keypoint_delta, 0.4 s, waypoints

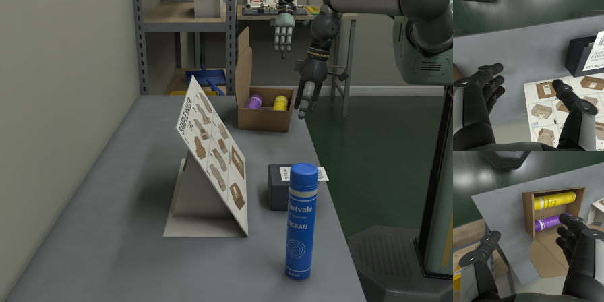R 220 419 1910, -7 90 -44, -16 -44 -88, 99, tips 0 -59 145, 23 58 147, 0 58 147, -23 58 147. L 216 453 1314, -21 98 -7, -22 -12 -97, 84, tips 0 52 145, 23 -50 147, 0 -50 147, -23 -51 147. Base. Camera 624, 0 40 91, 100 1 0

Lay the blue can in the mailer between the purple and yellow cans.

R500500500501502503499498495t500500500i500500500m500500500r500500500 L440506425442450467393472478t500500500i500500500m500499500r500500500 B500500500
